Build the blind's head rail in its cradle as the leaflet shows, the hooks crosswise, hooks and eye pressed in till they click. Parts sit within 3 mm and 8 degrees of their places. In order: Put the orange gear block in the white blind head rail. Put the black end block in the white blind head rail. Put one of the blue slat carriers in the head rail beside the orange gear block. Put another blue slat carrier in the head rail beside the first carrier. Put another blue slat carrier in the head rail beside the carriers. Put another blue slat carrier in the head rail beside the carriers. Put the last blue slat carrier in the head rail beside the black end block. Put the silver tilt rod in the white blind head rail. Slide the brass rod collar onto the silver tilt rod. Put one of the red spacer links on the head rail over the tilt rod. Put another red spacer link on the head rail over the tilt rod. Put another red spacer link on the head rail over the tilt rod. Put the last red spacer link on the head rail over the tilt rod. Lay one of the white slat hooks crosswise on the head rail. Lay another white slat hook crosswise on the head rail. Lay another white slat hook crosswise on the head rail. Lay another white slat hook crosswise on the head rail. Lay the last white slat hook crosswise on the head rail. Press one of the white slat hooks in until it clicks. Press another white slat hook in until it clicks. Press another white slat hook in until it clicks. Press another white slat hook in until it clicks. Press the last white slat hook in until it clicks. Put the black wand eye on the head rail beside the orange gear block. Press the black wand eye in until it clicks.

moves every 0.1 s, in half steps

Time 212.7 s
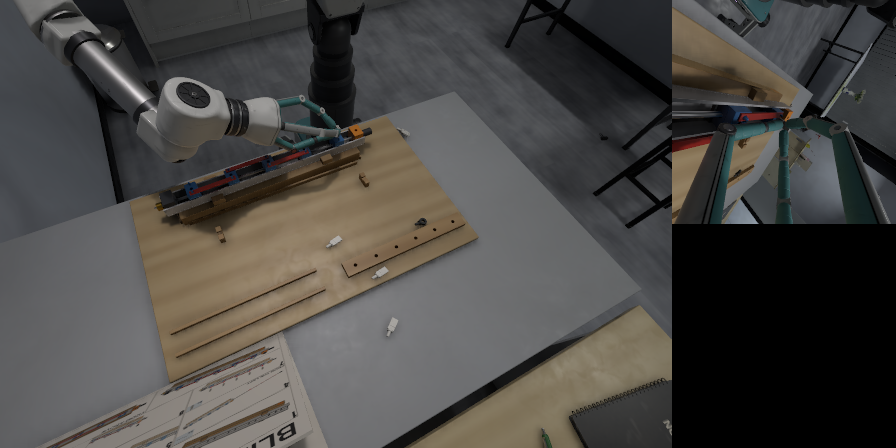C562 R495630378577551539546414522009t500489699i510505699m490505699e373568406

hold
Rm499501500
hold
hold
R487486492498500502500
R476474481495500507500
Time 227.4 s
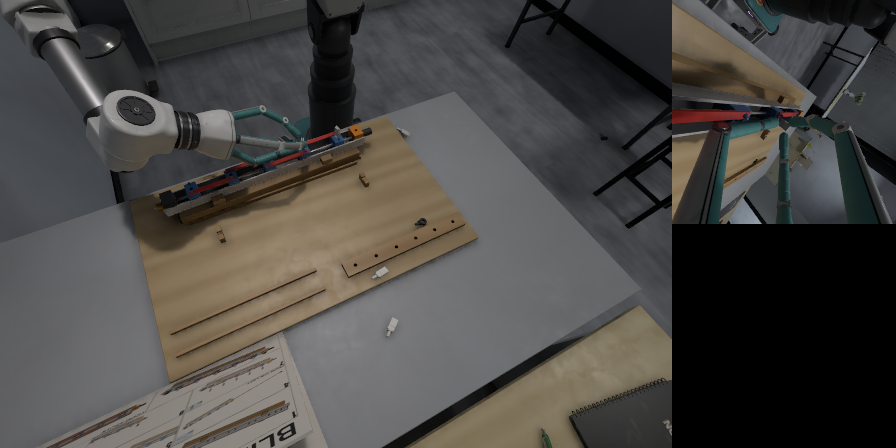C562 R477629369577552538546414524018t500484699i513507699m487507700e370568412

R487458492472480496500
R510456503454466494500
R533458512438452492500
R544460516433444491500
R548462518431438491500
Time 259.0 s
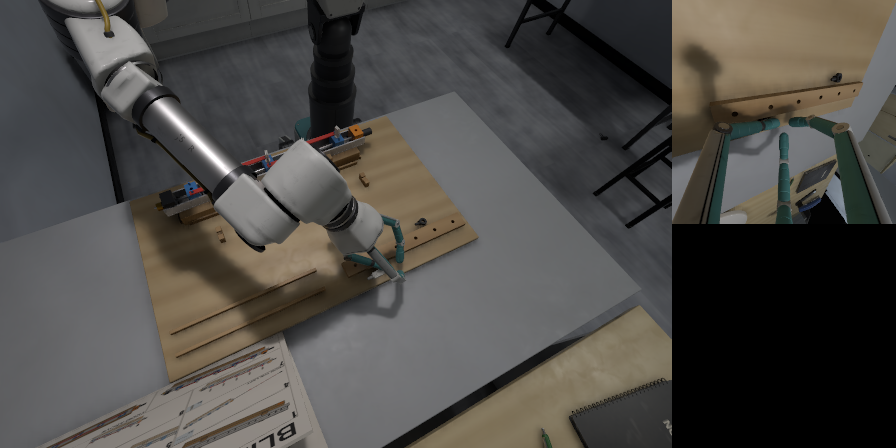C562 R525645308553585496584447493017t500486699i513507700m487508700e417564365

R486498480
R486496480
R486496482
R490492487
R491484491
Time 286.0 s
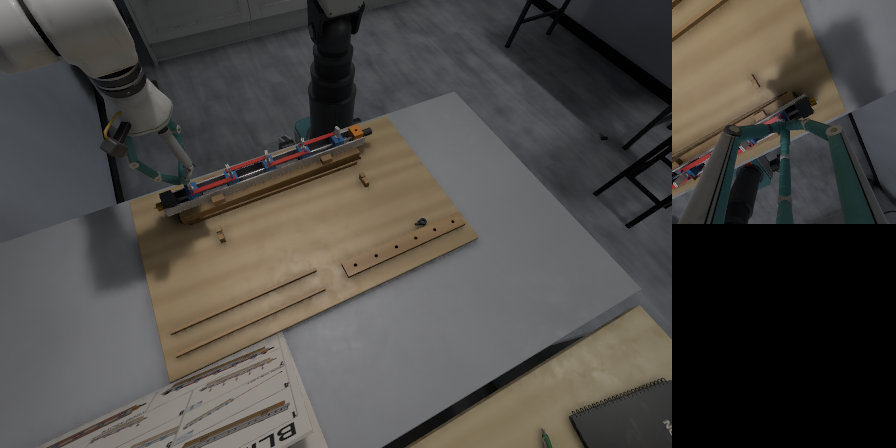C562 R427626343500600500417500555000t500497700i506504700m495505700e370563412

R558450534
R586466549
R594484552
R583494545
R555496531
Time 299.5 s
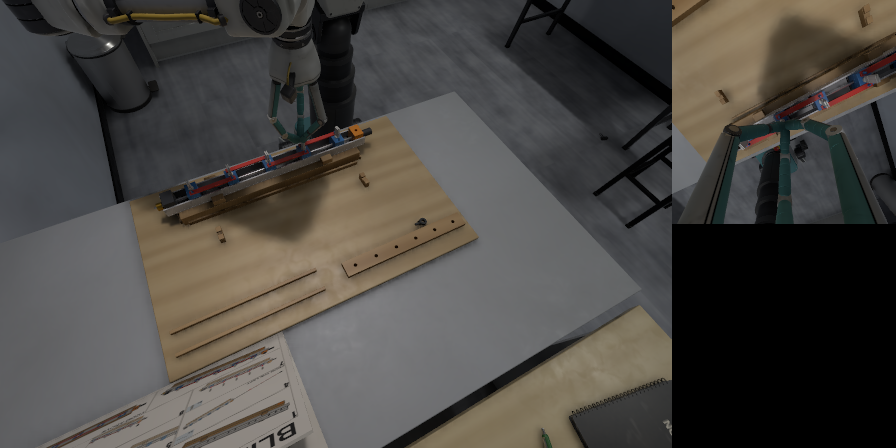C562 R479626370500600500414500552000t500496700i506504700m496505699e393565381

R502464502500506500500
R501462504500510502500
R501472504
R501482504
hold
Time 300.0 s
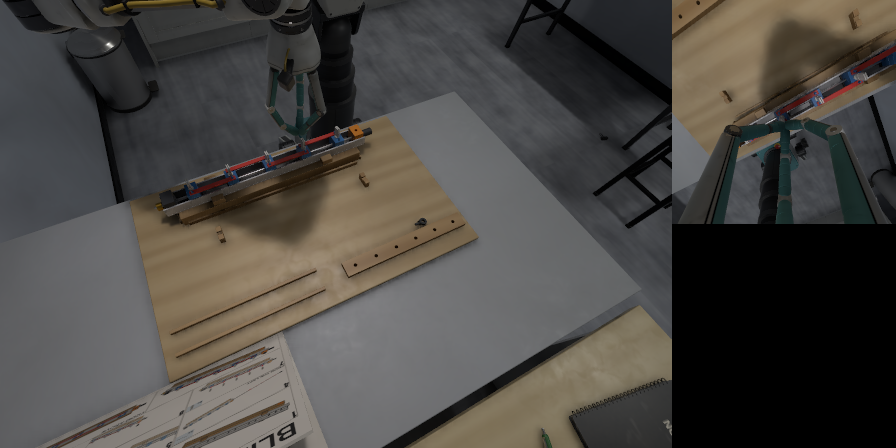C562 R479620370500600500416500555000t500497700i506504700m496505700e393564381

hold
hold
hold
R502516500498496500500
R502532500498494500500
R502540502500494500500
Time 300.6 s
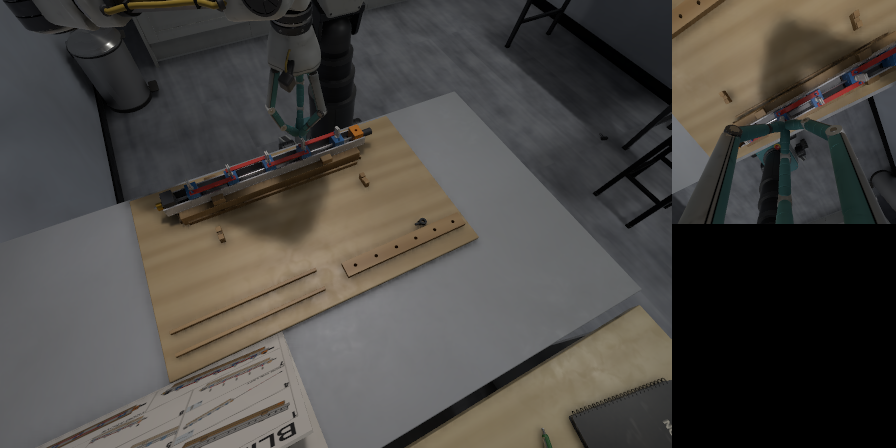C562 R479622370500600500416500554000t500497700i506504700m496505700e393564381

R502538502t500505498
R502530502
R502528502
R499530504
R500536502500500500500
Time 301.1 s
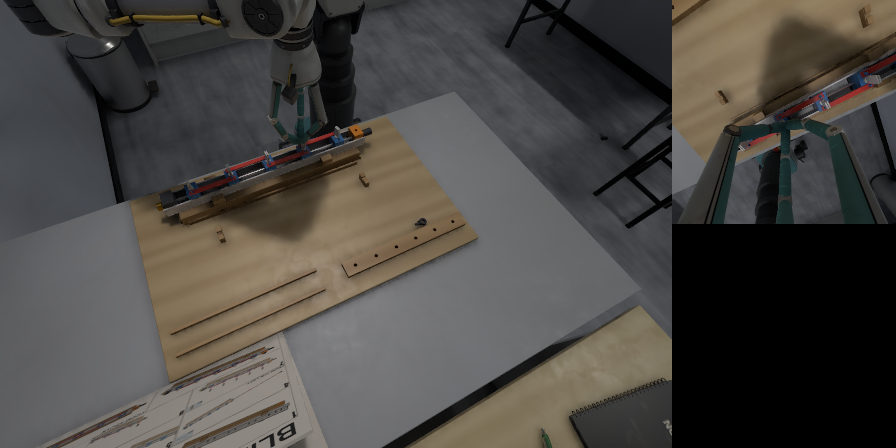C562 R480626370500600500415500553000t500498699i506504700m496505698e393566381

R500534502m505494499
R500530502
R500510502
R501488504
R511468507
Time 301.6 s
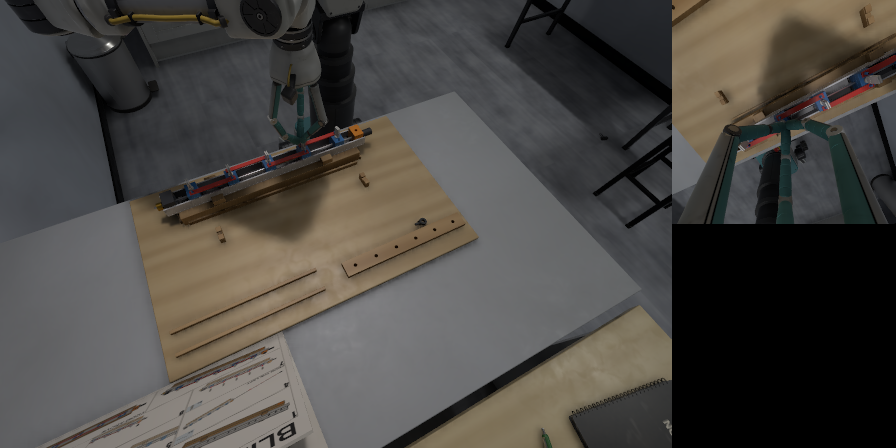C562 R480626370500600500415500553000t500498699i506504700m496505699e393566381

R526450517e523482481
R558450534500502500500e554480458
R587466547500504500500
R594486550500506500500
R583496545
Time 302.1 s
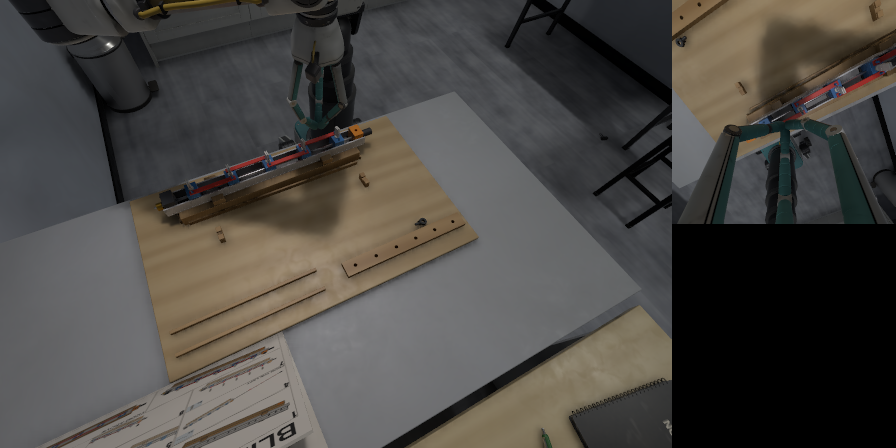C562 R491620375500600500416500554000t500496700i506504700m496504700e404564372

R553498531
hold
R509498507
hold
hold
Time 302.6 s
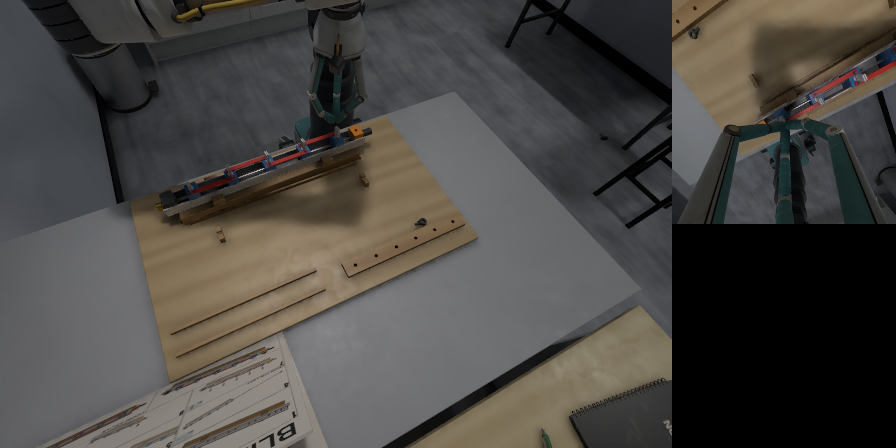C562 R497620378500600500416500555000t500496700i506504700m496504700e411564368

R501504504500494500500
R501510504500488500500
R501516504500480500500
R502518502500478500500
R502518502500476500500
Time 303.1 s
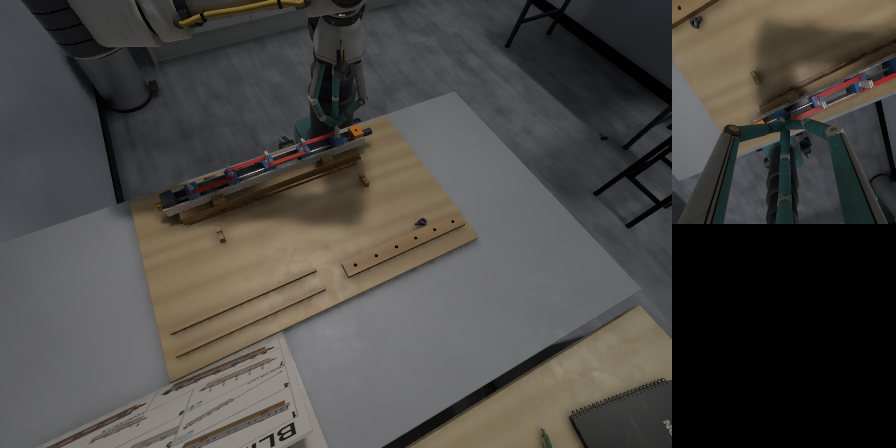C562 R497622379500600500412500547000t500496700i506504700m496504700e411565368

R501518504500478500500t500505498
R501518504
R501516504m505496497
R502512502
hold
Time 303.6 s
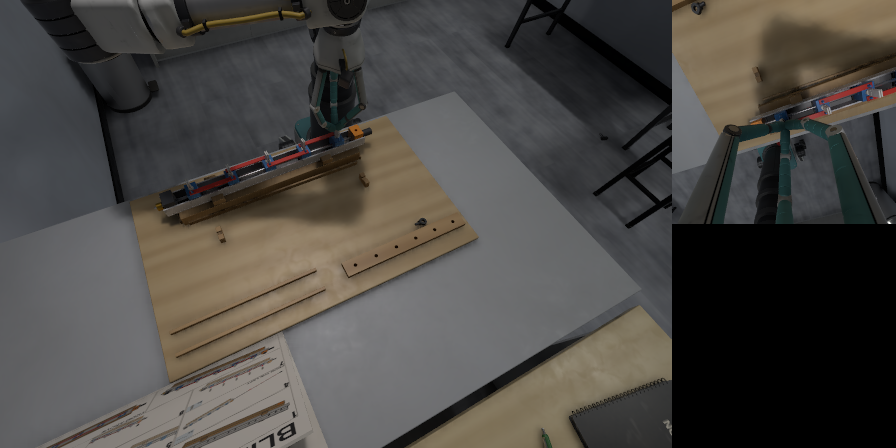C562 R497626379500600500408500539000t500497699i506504700m496505699e411566368

R500500502498506500500t500504498m505496498
R499500504500516500500t500504498m505495498
R499500504500526502500
R501500504500532502500
R501500504500532500500t500505499
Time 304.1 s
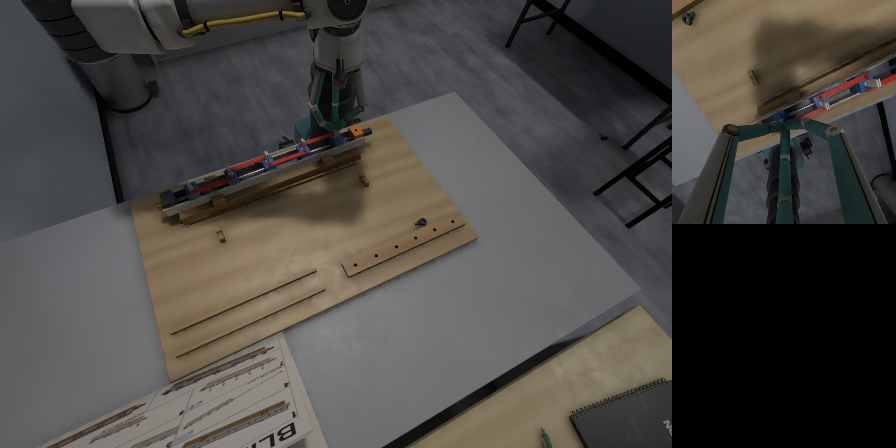C562 R497626379500600500414500551000t500496699i506504700m496505699e411567368

R501498504500528500500t500506499m506495498
R500486502500516500500
R500474502500504500500
R502462502498496500500
R501460504498492500500e498480502
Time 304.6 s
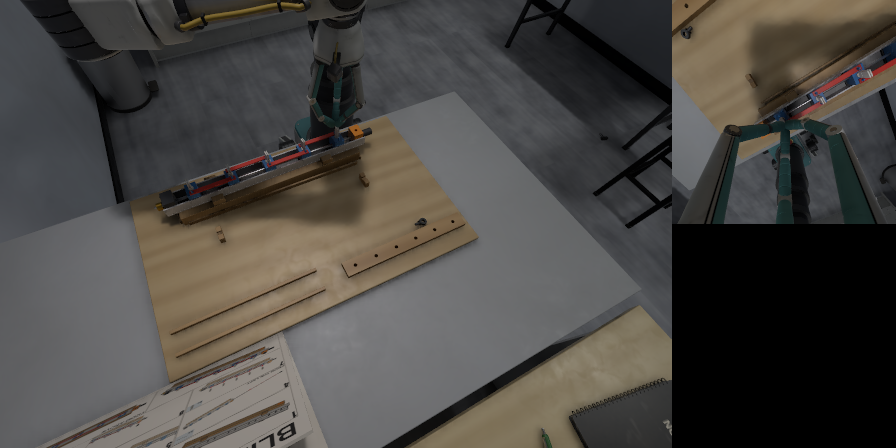C562 R497622379500600500418500557000t500496700i506504700m496505700e411566368

R501470504
hold
hold
hold
hold
R502516500500498500500
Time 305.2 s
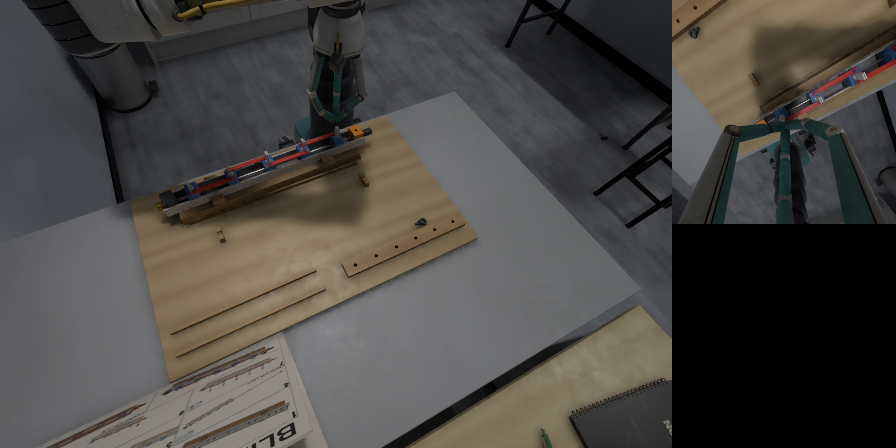C562 R497620379500600500417500555000t500496700i506504700m496505700e411563368

R500532500500496500500
R500540500
R500536502t500505498
R502530502500498500500m505495498
R501528504
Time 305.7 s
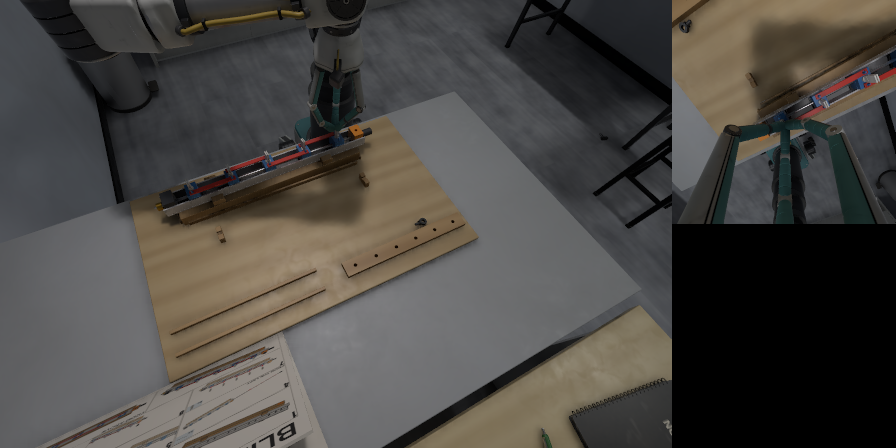C562 R497626379500600500416500554000t500497699i506504700m496505699e410566369

R499528504
R500534502m506494498
R500534502t500505499
R500530502
R500510502
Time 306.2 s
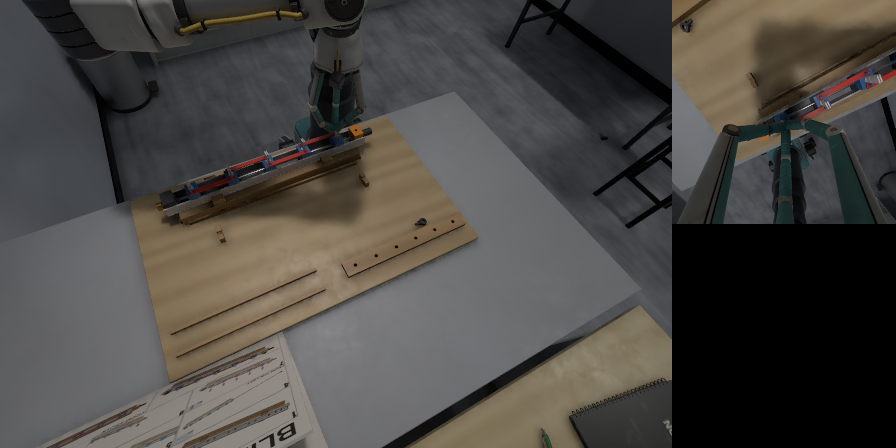C562 R497626379501600499415501553000t500498698i506504700m496506698e410567369

R500488502
R499466504
R499450504
R501450506
R501468504
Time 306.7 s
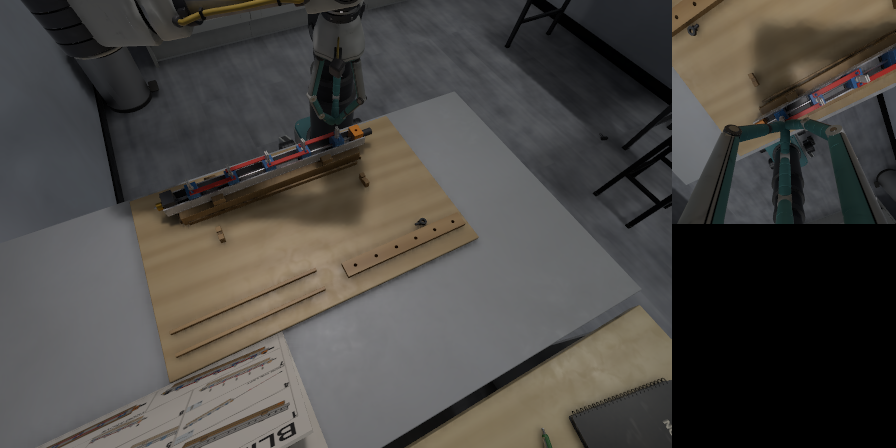C562 R497620379500600500415500553000t500496700i506504700m496504700e411565368

hold
hold
hold
hold
R516504486499508494500
R532512468500514486500t500501499i497498498m502497498e485506508
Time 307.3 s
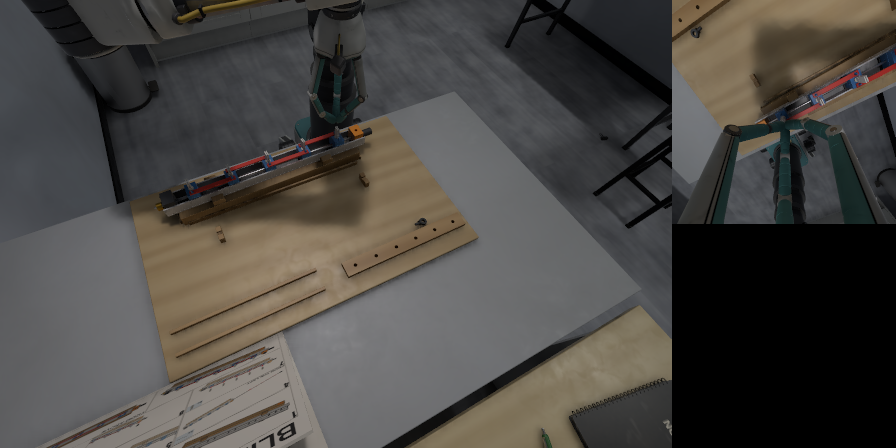C562 R498620378501600500416501555000t500496700i506504700m496504700e411564368

R556524441499526476500t500494499i503501499m496500499
R572532423500532468500t500489500i507504500m491503500
R584540408503538462500
R589542400505540458500
R592544397506542456500
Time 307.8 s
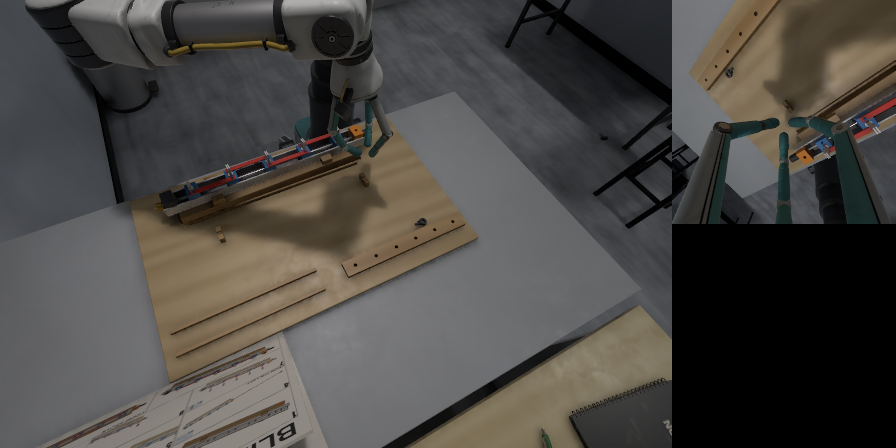C562 R514627361523597499433516572017t500485700i513507700m487507700e410569369

R592544397508542457500
R592542399510540457500e504542502
R587542404511538459500e508542501
R573536419511532463500
R558528437508526471500
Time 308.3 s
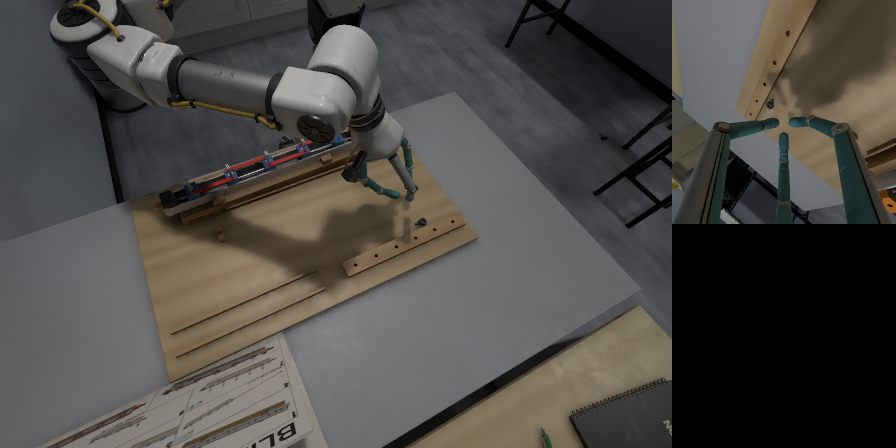C562 R532635342547588497459525588017t500485700i513507700m487507700e412577369

R537516462
R520506482501508490500
hold
hold
hold
hold
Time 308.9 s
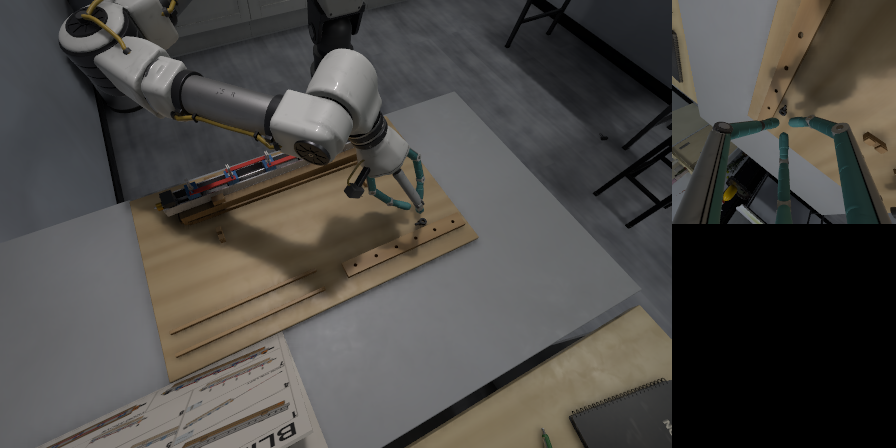C562 R535636338553585496465526590017t500485700i513507700m487507700e413580369

R522506499
R545514496
R567522492
R576526492
R563526494
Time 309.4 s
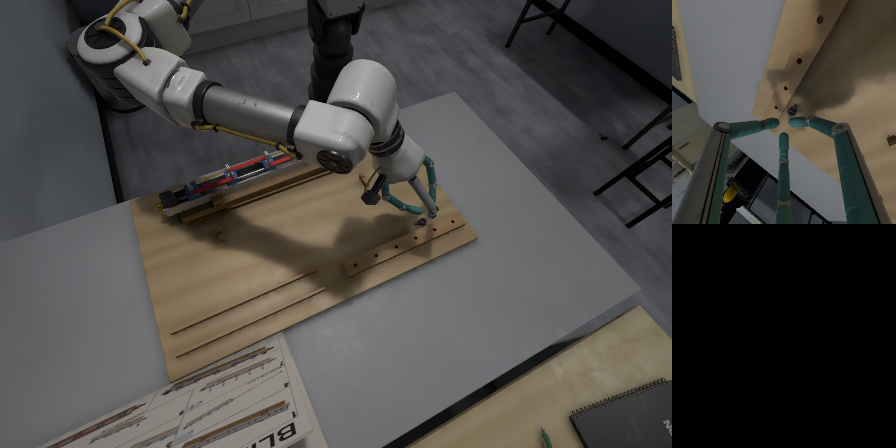C562 R544639337553585496465526590017t500485700i513507700m487507700e420582365

R545526496
R524528499
R510526501
R500520502
R490510503
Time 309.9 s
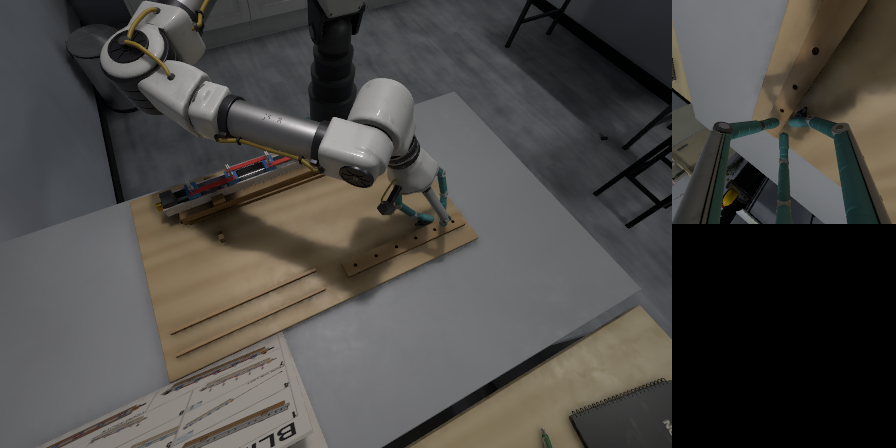C562 R549644336553585496465526590016t500485700i512507699m487507700e426585364

R481504504
R477502505
R477500505i503502501
R479496503i504502501
R486482502i505503501
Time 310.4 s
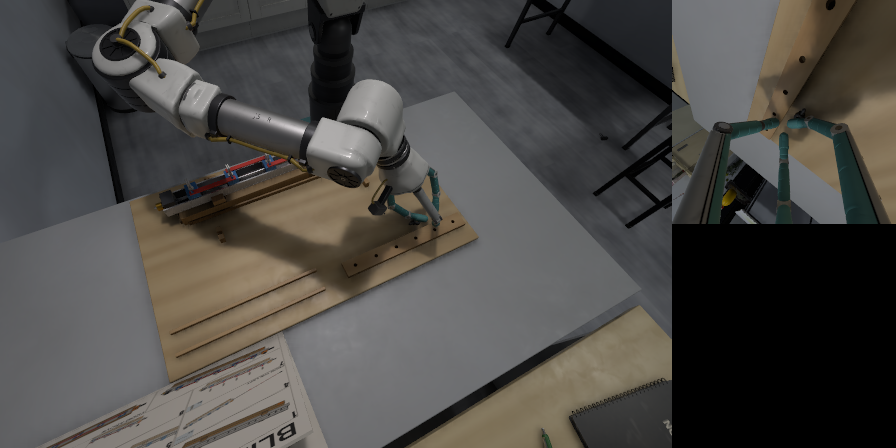C562 R545645336553585496465526590015t500485700i511506699m487507700e422585365

R488466502
R471456502i504502501
R449456506i499500500
R435462506i498499500
R435468506
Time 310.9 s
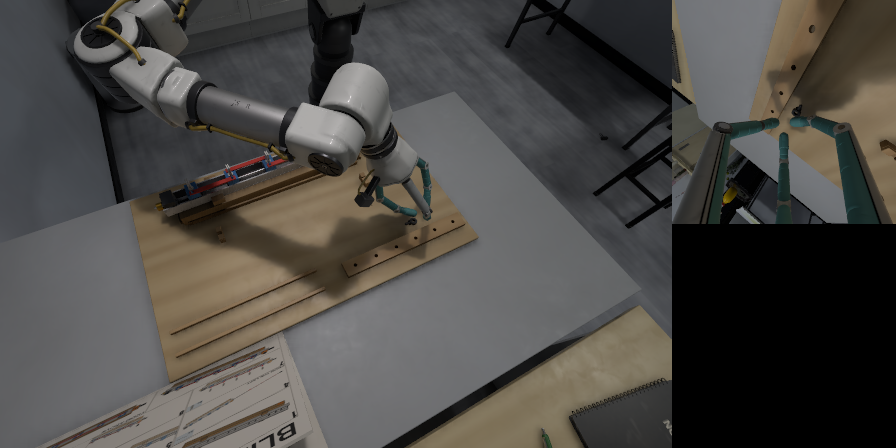C562 R538639336553585495465527590018t500485700i514508700m487507700e416582368

R455478504
hold
hold
hold
hold
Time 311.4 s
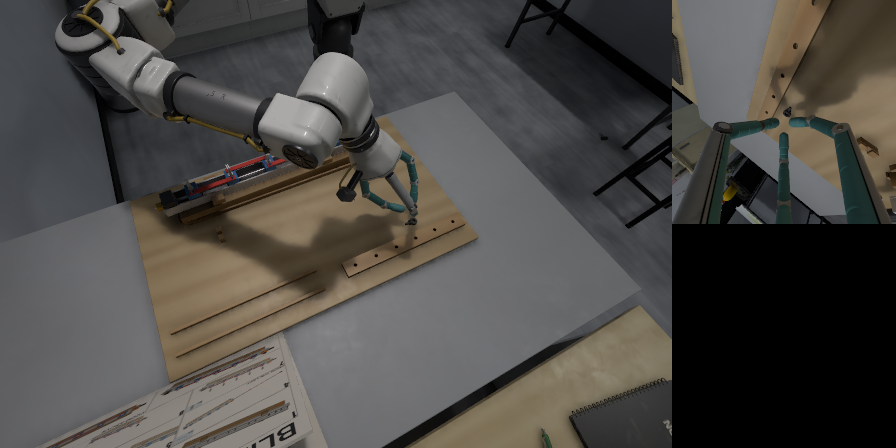C562 R532636337553585496465526590018t500485700i513508700m487507700e411580370

hold
R495496507
R490496513
R488496515
hold
hold
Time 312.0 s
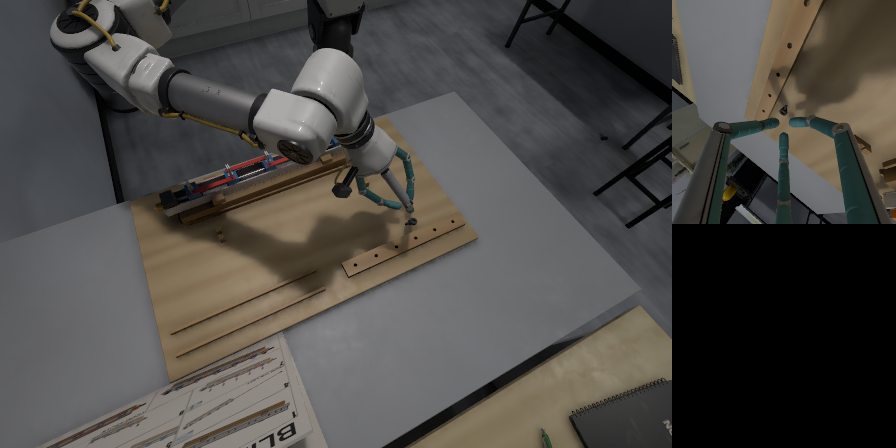C562 R531636338553585495465527590018t500485700i513508700m487507700e409580371

hold
hold
R517506492e513500492
R535514480
R550522470
R555524465
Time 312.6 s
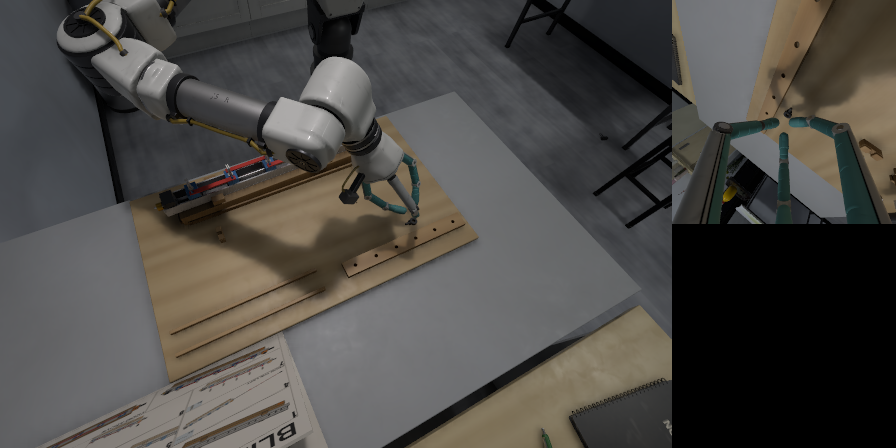C562 R535638335553585496465526590018t500485700i513508700m487507700e413581369

R546526474
R533526482
R517526492
R506524497
R503518504
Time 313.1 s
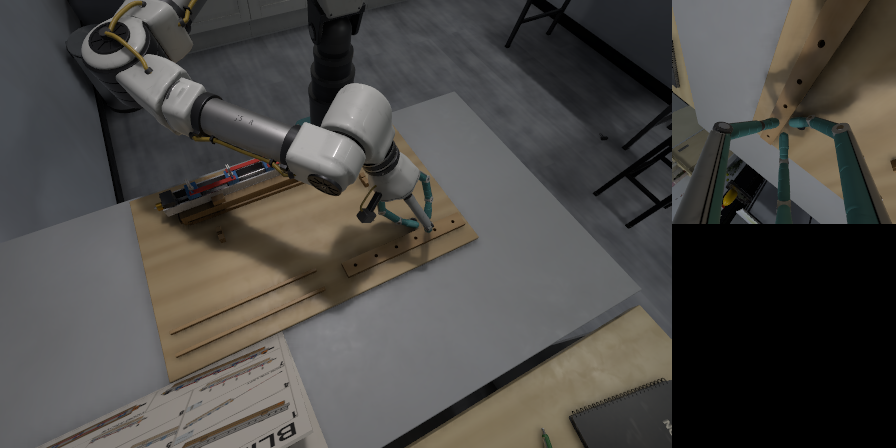C562 R541644331553585496465526590017t500485700i513508700m487507700e419584366

R503510510
R504502515
R504492517
R498478514
R491462511
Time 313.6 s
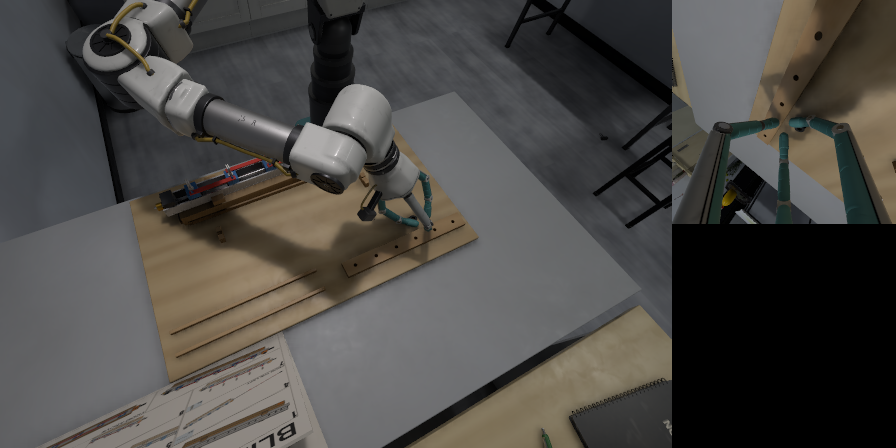C562 R541644333553585496465526590017t500485700i513508700m487507700e419584366

R471456519
R454458528
R447466536
R449472534
R466482526
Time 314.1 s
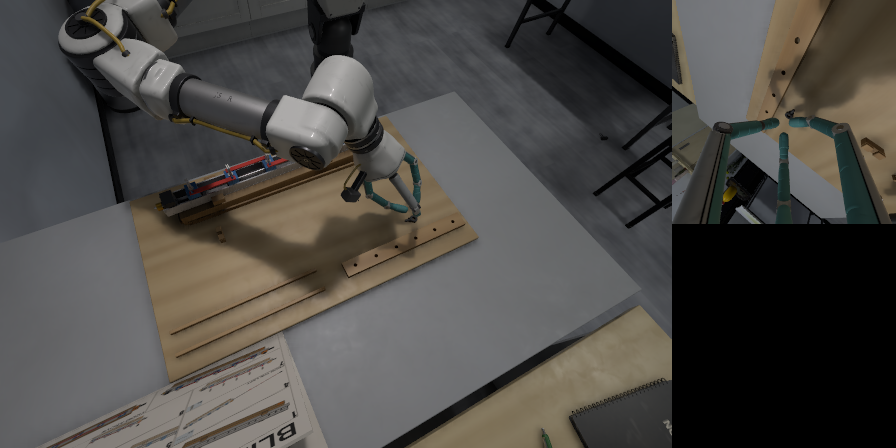C562 R533637338553585495465527590017t500485700i513508700m487507700e411580370

hold
R493494507
hold
hold
hold
R506496501505512507500
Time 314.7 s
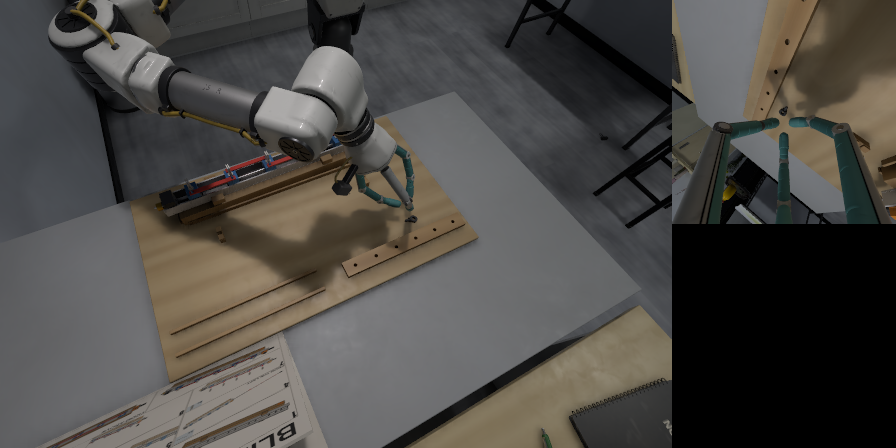C562 R531636339553585496465526590017t500485700i513508700m487507700e409580371

R512496500514526514500
R520496501523548523500
R526496499528564530500
R531494498528576536500e594470456
R533494498527582538500e607466455
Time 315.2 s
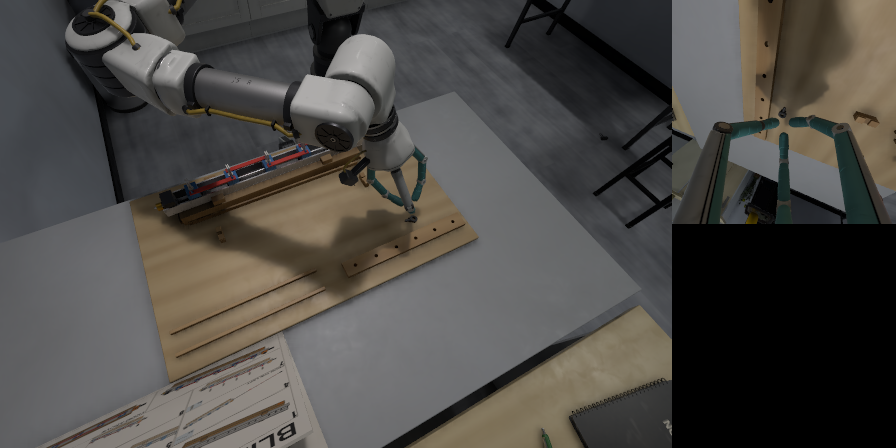C562 R533636339539592495491509599017t500485700i513508700m487507700e420577365

R533494498521586539500
R533494498519590539500
R533496498513590538500
R533494498507592537500
R531496498501592536500
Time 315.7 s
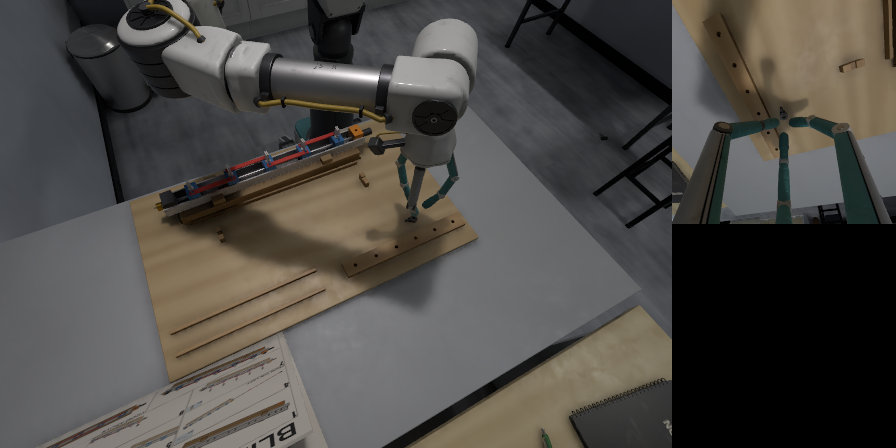C562 R538637338510599493548501588018t500485700i513508700m487507700e443571358

R533496498495592536500
R531498498491590535500
R531498498488586533500
R524498499486572528500
R520498501487556523500
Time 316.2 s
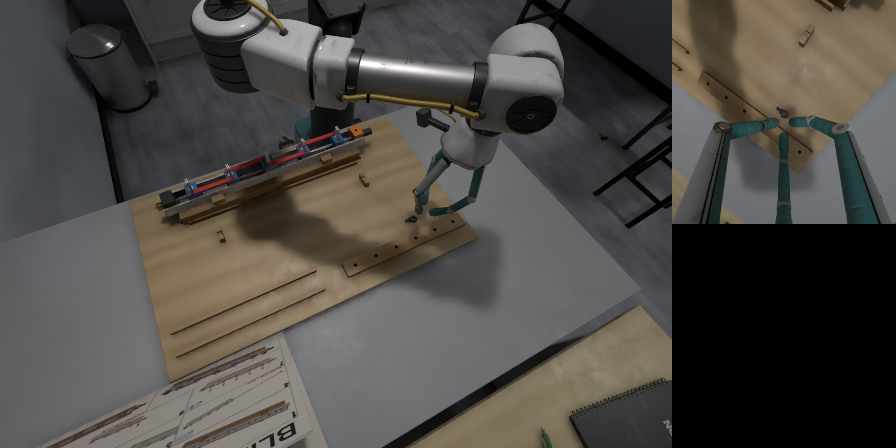C562 R541637336482598492586520546018t500485700i513508700m487507700e466567357

R512496502490534515500
R506498503495518507500
hold
hold
hold
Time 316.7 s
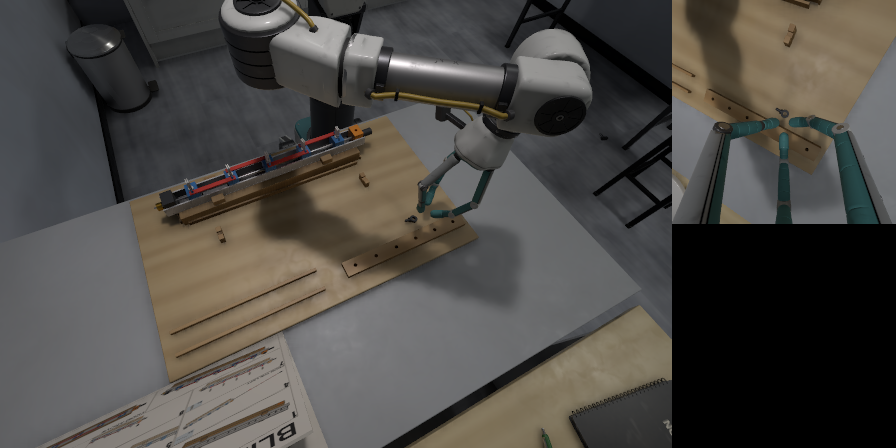C562 R542636336475596491591527532018t500485700i513508700m487507700e473566357

hold
R491510505501498496500
R483524506501498494500
R477538505503498492500
R477544503503498494500
R482542502
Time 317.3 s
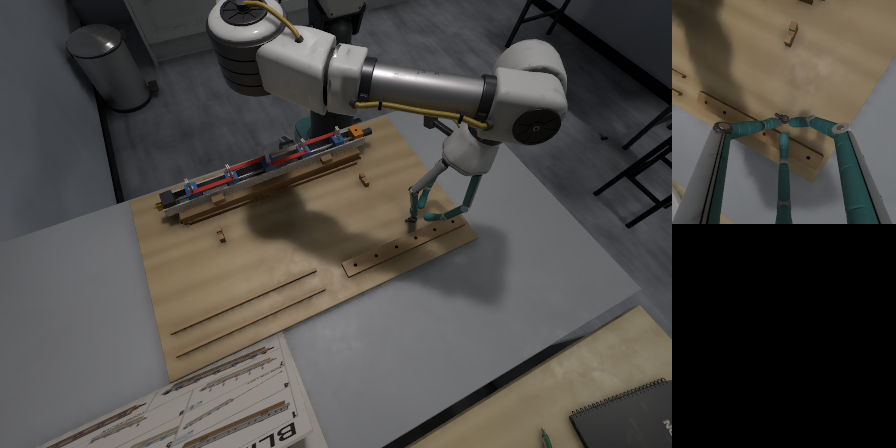C562 R540641337478597492591523533018t500485700i513508700m487507700e468569357

R488538502
R492526503
hold
hold
hold
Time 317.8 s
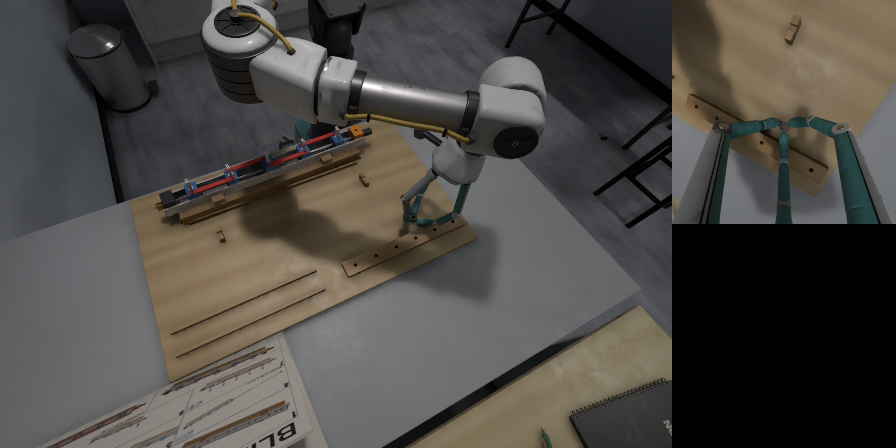C562 R538646337479597492591523534018t500484700i513508700m487507700e465572357

Ri501500500
Ri495497500m505498500
hold
Rm505498500
Rt500504498i497498498m504498498
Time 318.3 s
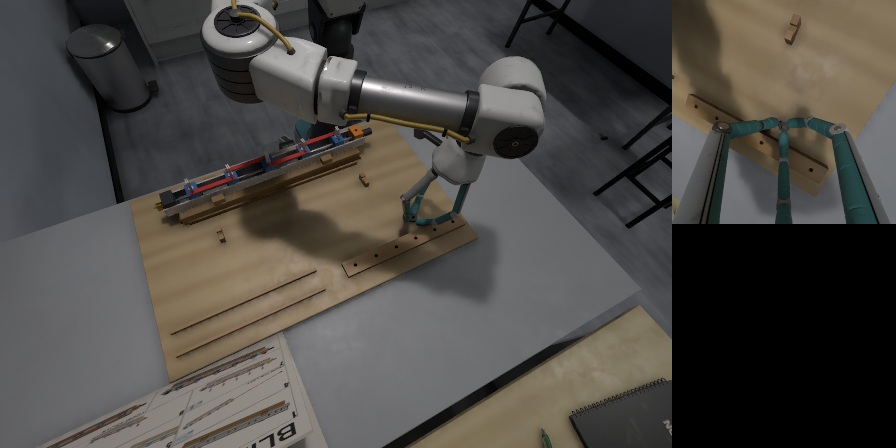C562 R538646337479597492591523534015t500484700i511506700m489506700e465572357

R500502502t500509497i491496496m509496496
Rt500510497i489494495m511494495
R500494502
R502482502t500508498
R502470502t500506499m509496497
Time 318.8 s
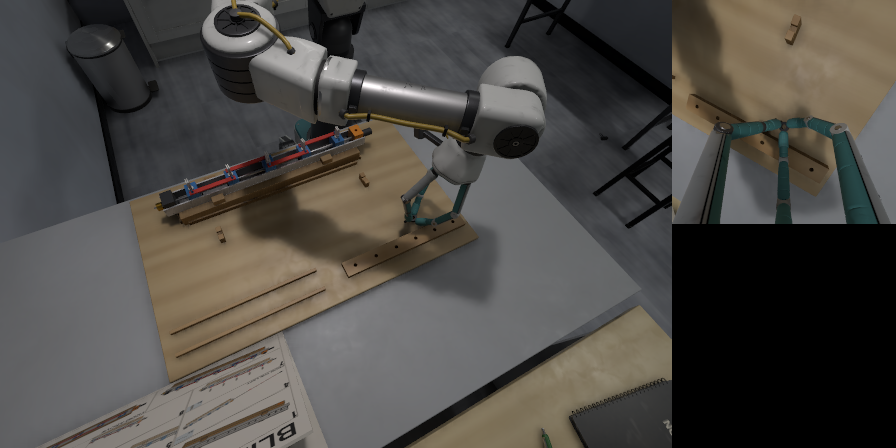C562 R538646337478597492591523534009t500489698i510505699m490505699e465572357

R502462502t500504499i491496497
R501464504i490497497m510496497
Rt500502499i491498497
hold
R500494502
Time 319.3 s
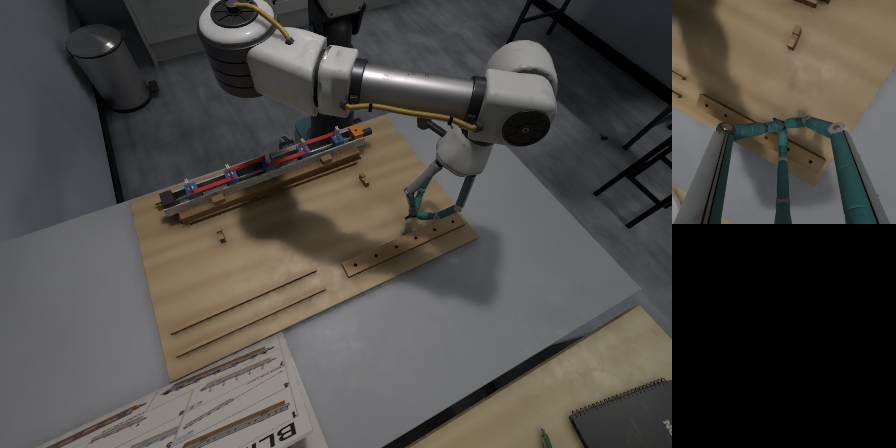C562 R538641337479597492591523534005t500493697i509502698m491503699e465569357

hold
Rt500503499i493497498m507497497
hold
Rt500499502i500501502m501500502
Ri499501502
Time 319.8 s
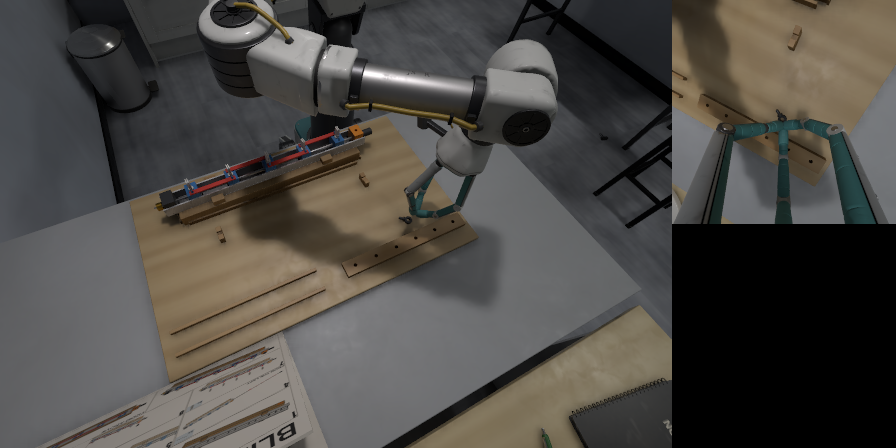C562 R538641337479597492591523534000t500493698i506502698m495502698e465569357

Rt500500502
Rt500503501i496499501m504499500
Rt500501500i500501500m500501499
R502492502500504500500t500494500i506504500m494504500
R502482500500510500500t500492500i508505499m492505499
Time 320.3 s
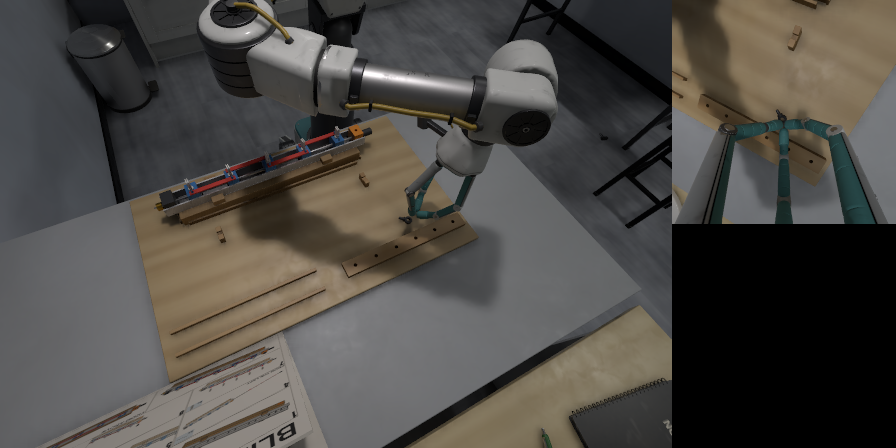C562 R538640337478597493592523533007t500489700i508505700m491505700e465569357

R503476494500526500500t500493500
R503478490500546500500
R504484486500560502500
R504488484499566504500
R504490486499562506500
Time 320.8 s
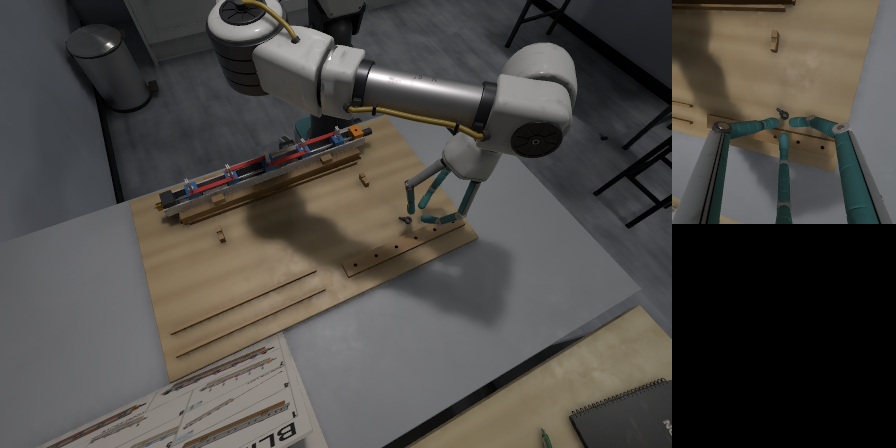C562 R538637334476597500597524502018t500484700i513508700m486508699e468569357

R503492490499550506500e524490503
R505494495498534504500e518486502
hold
R502496500498508500500
hold
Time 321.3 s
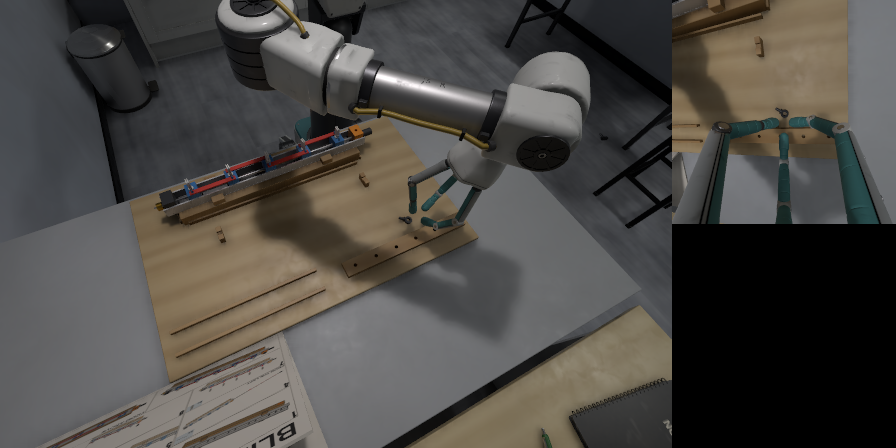C562 R539636333475597504595525483018t500484700i513508700m486508699e472567357

hold
R499500504
R493512509
R486526514500498498500
R482538516
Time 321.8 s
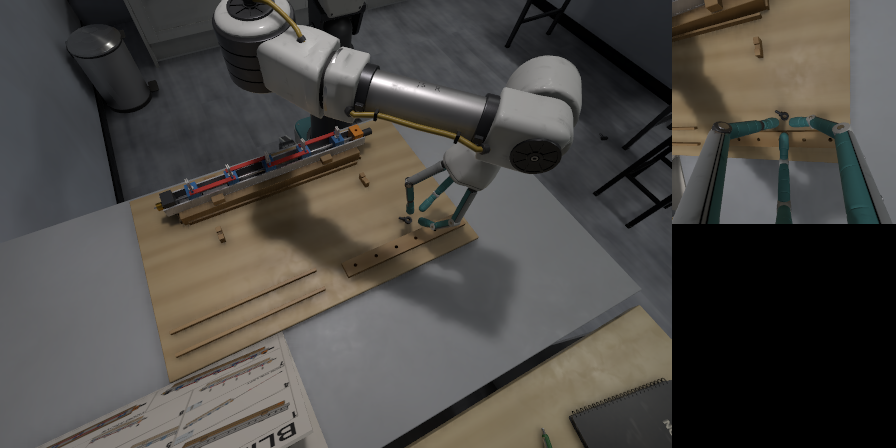C562 R538639334475597504595525483018t500484700i513508700m486508699e470568357

R482542516
R486542512498500498500
R489538509
R491526505
R496514503
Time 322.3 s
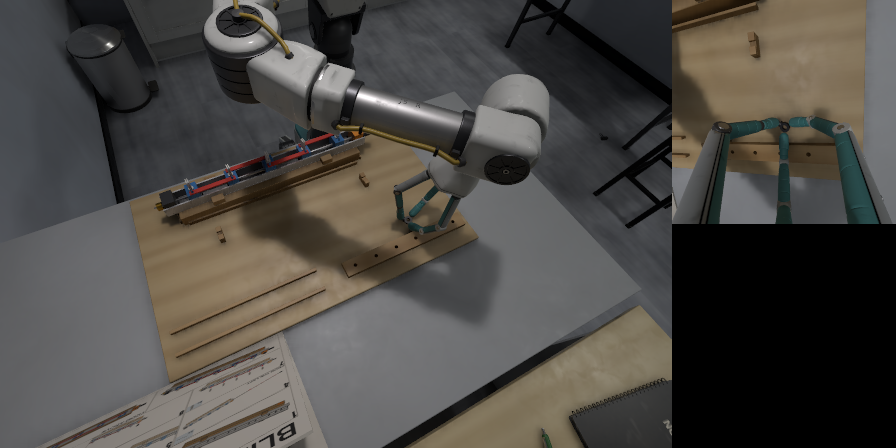C562 R535646336476597504596524483018t500484700i513508699m486508699e466572357

hold
hold
hold
Ri498499501m502499501
Ri496498500m504498500
